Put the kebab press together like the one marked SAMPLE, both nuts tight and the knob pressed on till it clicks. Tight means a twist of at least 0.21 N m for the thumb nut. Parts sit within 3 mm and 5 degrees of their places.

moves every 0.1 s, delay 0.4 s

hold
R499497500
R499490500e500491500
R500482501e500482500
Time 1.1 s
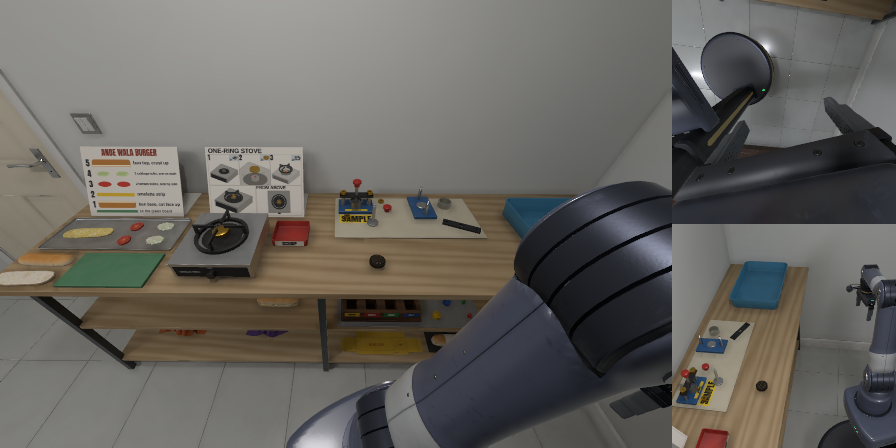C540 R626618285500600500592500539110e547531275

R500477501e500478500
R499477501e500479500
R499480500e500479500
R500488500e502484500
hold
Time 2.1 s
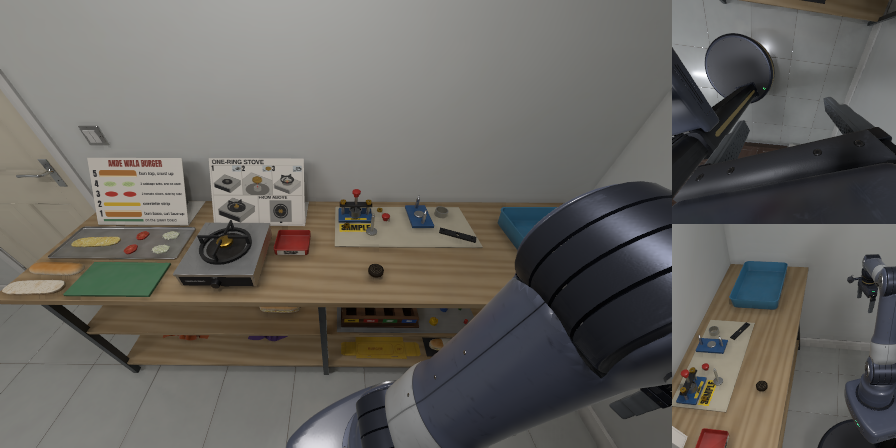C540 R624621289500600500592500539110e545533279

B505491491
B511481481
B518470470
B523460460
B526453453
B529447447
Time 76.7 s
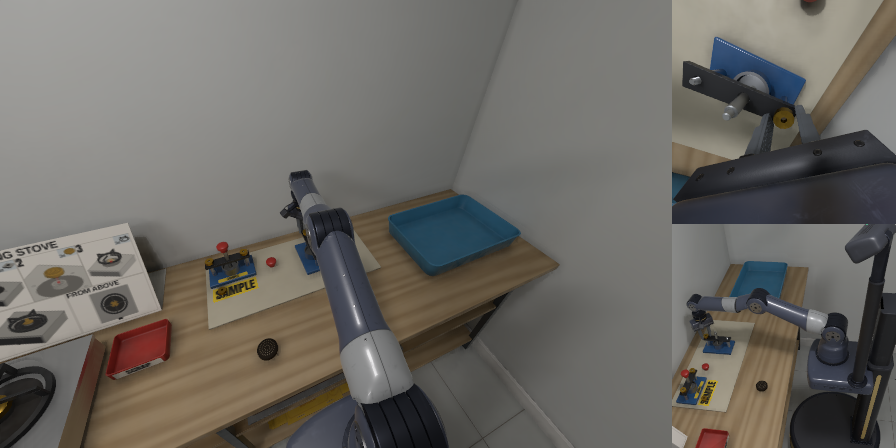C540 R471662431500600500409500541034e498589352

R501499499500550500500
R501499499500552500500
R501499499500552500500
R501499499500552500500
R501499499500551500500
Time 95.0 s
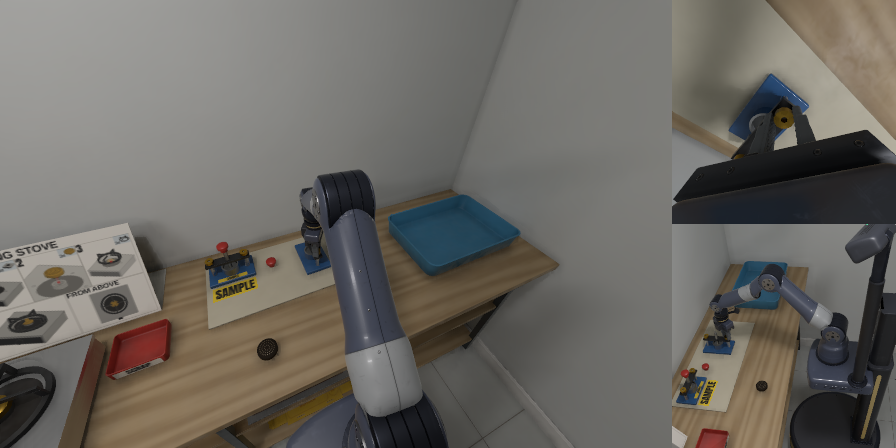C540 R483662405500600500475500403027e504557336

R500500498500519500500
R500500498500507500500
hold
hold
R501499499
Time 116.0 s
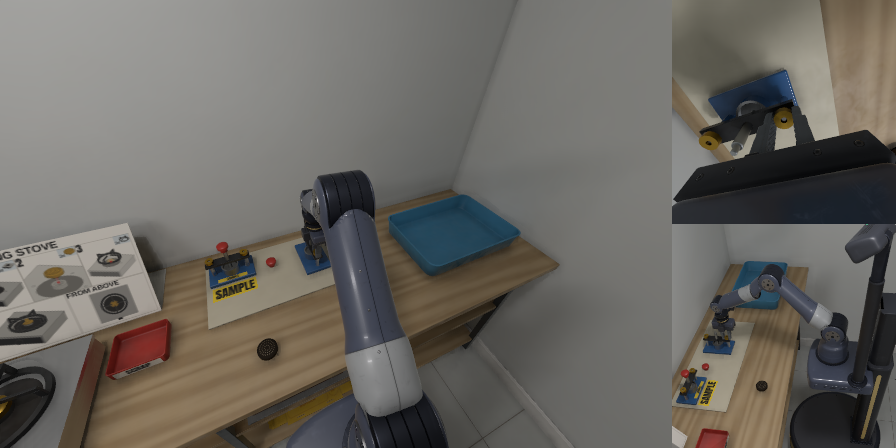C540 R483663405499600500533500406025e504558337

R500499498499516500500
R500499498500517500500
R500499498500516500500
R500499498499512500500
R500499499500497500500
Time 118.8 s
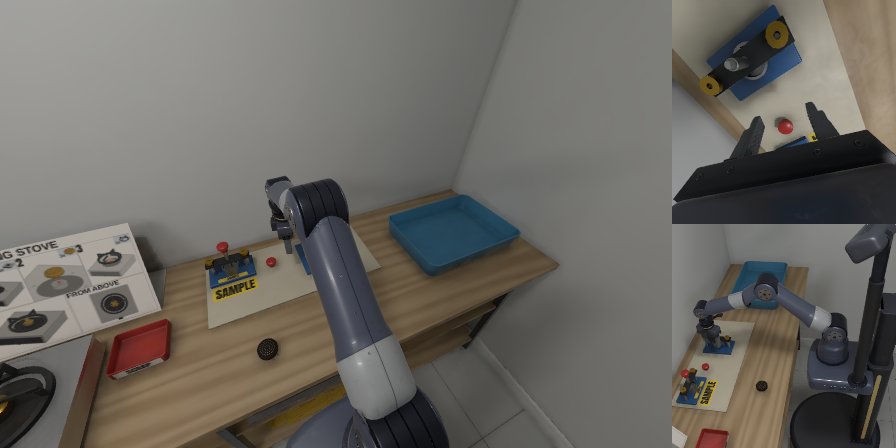C540 R457655406500600500519500402062e493562336

R490516500501495500500
R497508500
hold
R501498500500500501500
hold
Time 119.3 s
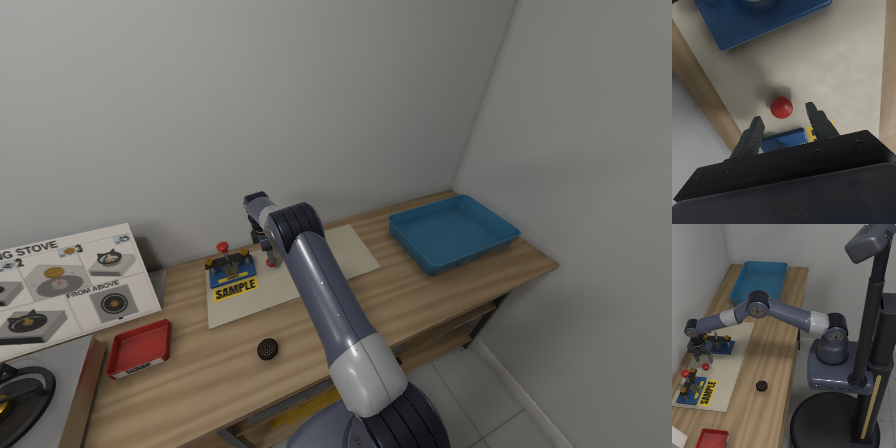C540 R439669406501600500539500408062e482577339

R501499499
hold
hold
hold
R501503500500500500487
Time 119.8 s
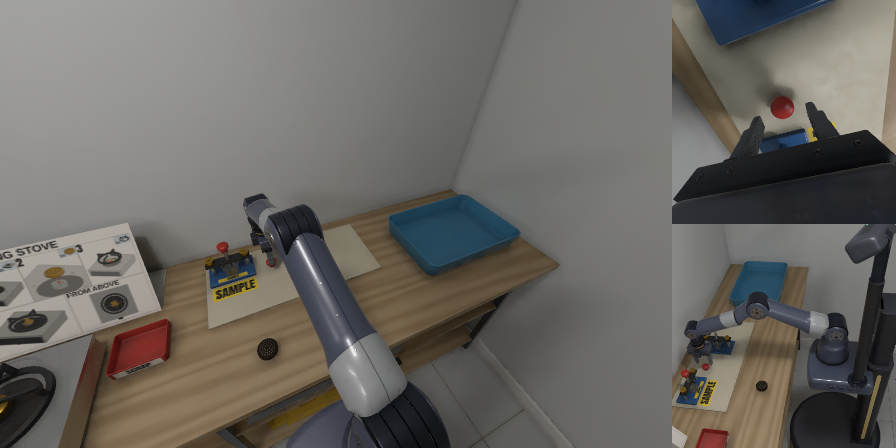C540 R439670406500600500540500409062e481579340

R501508501
R501513501
R501516501
R501515500
R501512500
R501507499
R501504499
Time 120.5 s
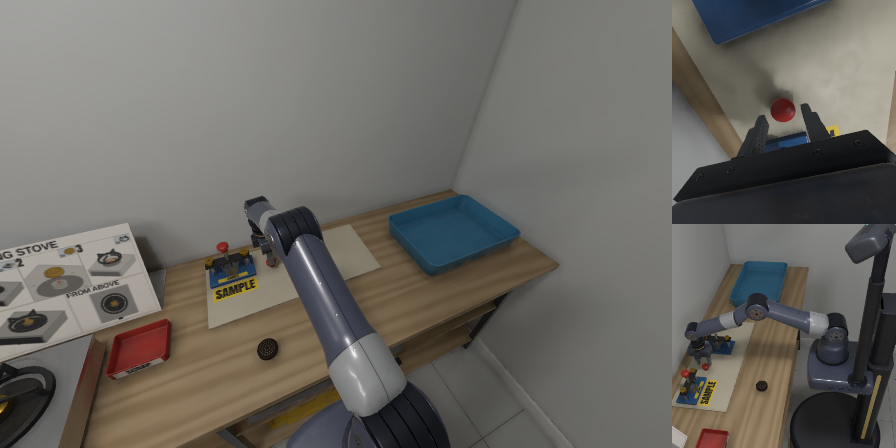C540 R439673407500600500540500409049e481581341

hold
hold
hold
R501499499500500500478
hold
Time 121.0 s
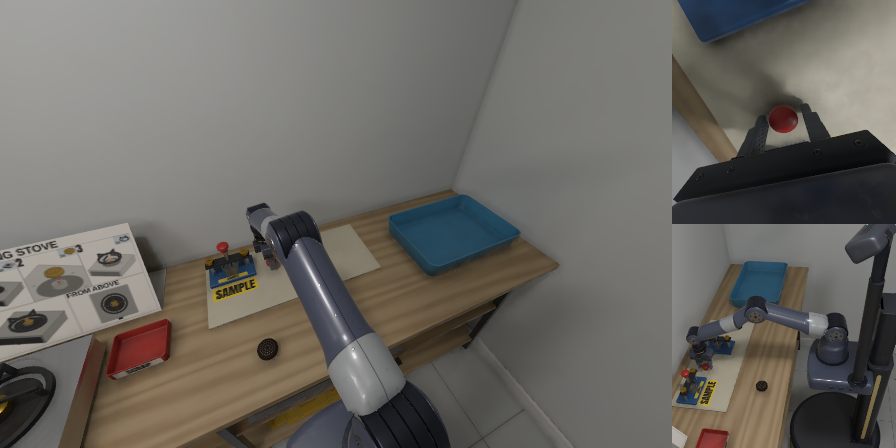C540 R439680407500600500540500409049e480585342

hold
hold
hold
hold
hold
hold
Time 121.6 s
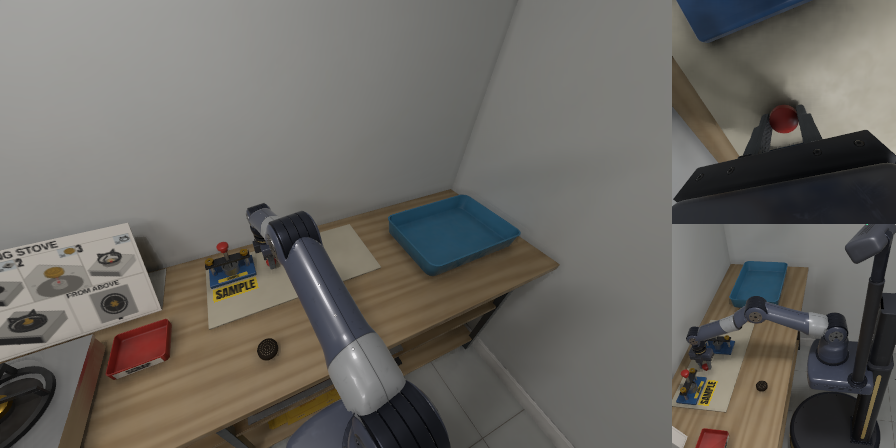C540 R439680407500600500540500409036e480585342

R503491500
R506482501
R514472504
R522466506500499500500
R529462507
R534462508500499500500
R537464509
R537465509499499500500
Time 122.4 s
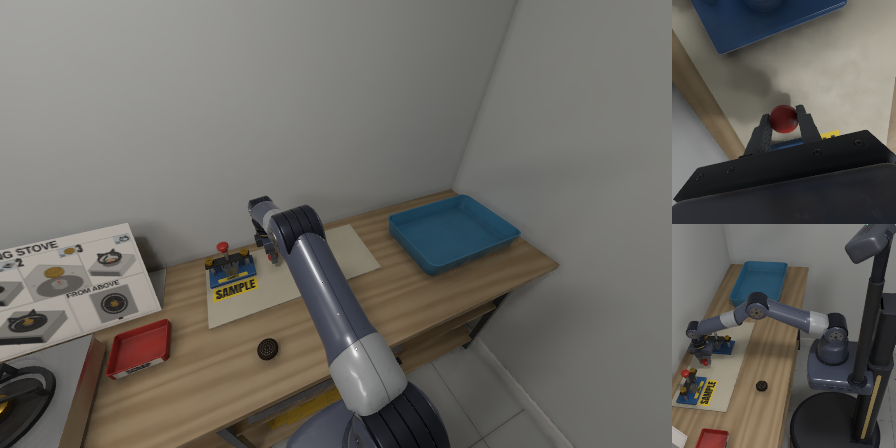C540 R443671408500600500541500409036e482580341

R537465510
R537466510500499499500
R534470508500499499500
R530475507500499500500
R524483506500499500500
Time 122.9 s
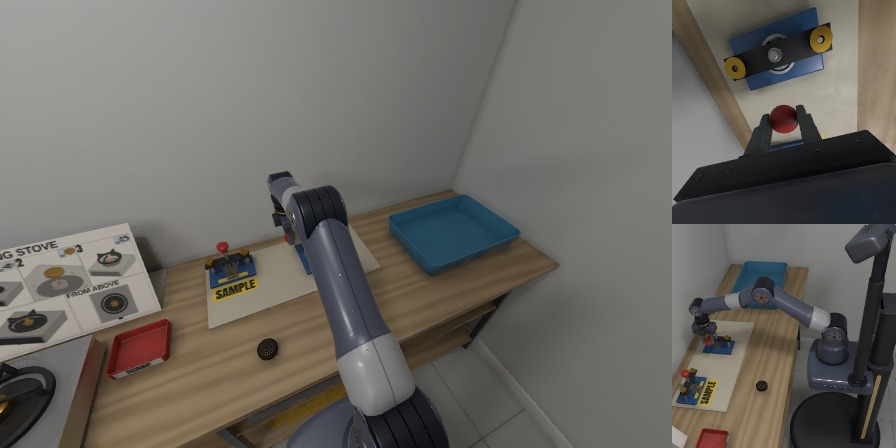C540 R461652413499600500542500409036e493568340

R515490504
R507496501
R503498499
R501499499
hold
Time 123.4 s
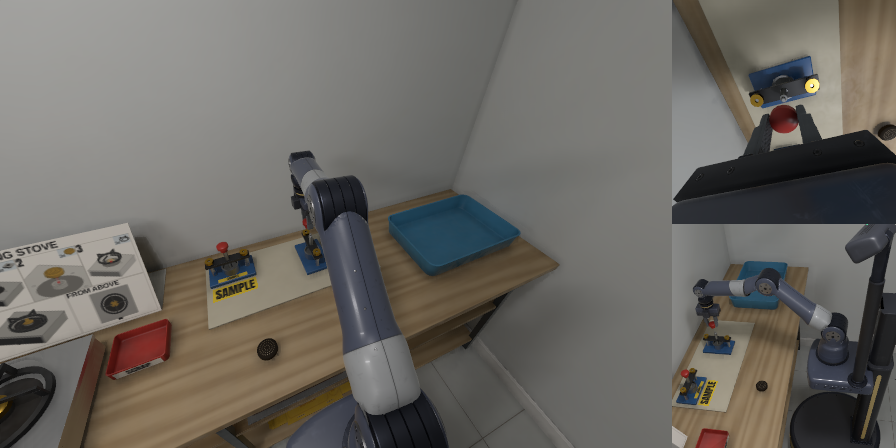C540 R476639418500600500544500410036e502562339

hold
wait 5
R500505499
R500512499
R500517498
R500518498
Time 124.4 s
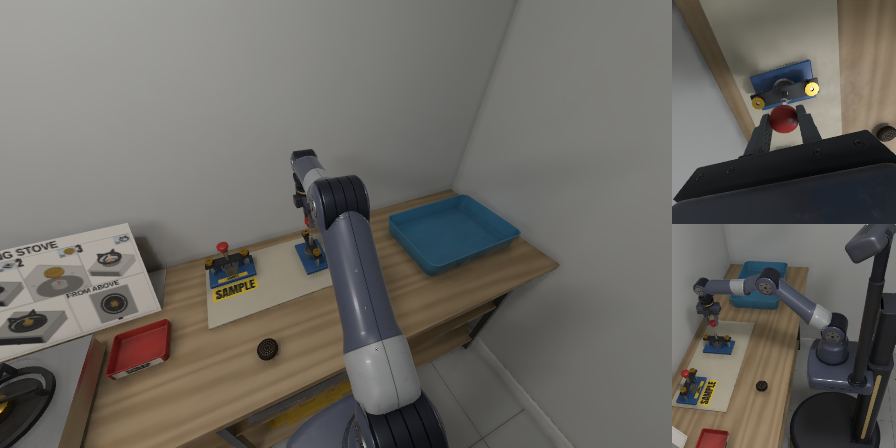C540 R477638418500600500544500410036e503561339

R500515499
R500510499
R500507499
R501505499
R501505499
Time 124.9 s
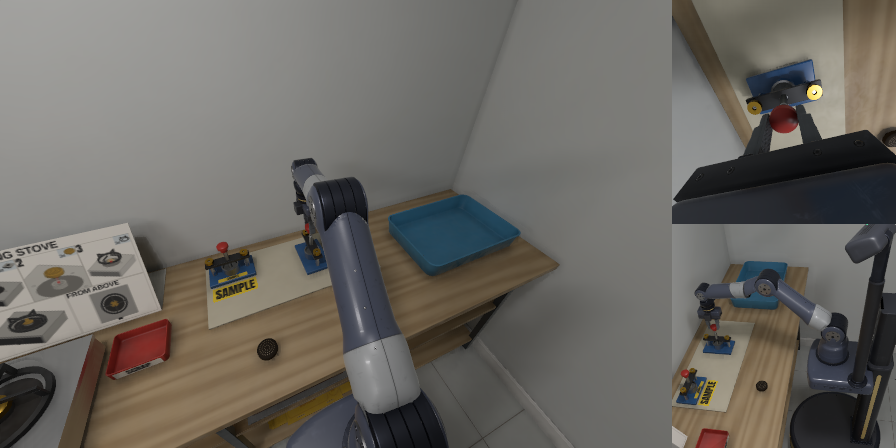C540 R477646418500600500544500410036e502563340

R501504499
hold
R501501499
hold
hold
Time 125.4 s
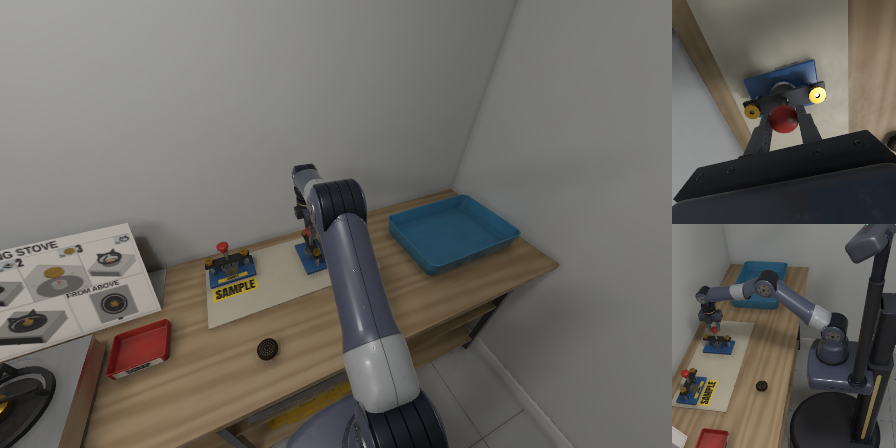C540 R477650418500600500544500410036e502565341

R500502499
R500504499
R501506499
R501509499
R501511499
R501513499
R501514499
R501517499
R500500501500500500500
R501500500
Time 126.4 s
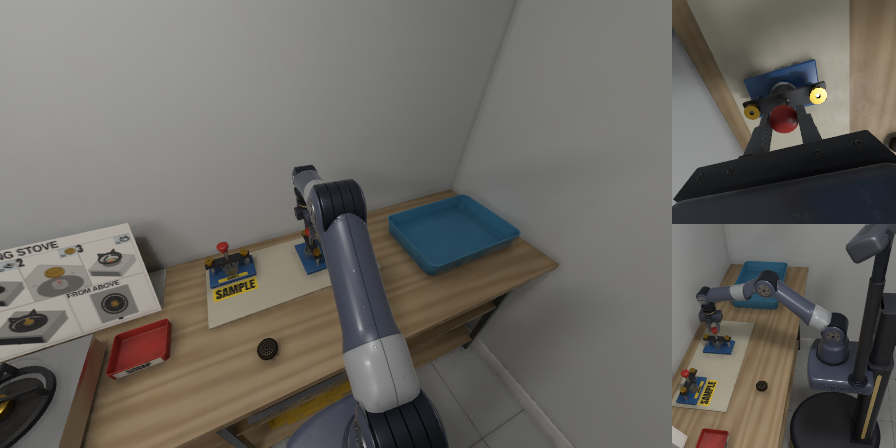C540 R477650418500600500544500410036e502565342

hold
hold
hold
hold
R500500499
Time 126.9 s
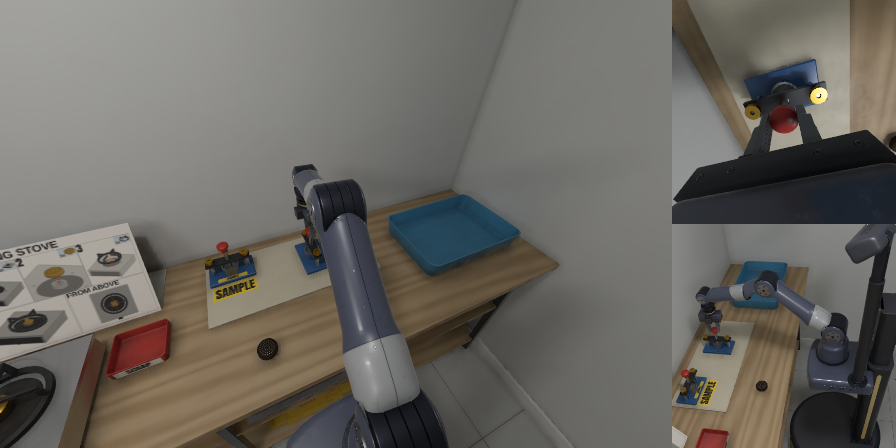C540 R477650418500600500544500410036e502565342

R501498498
R501496498
R501495499
hold
hold
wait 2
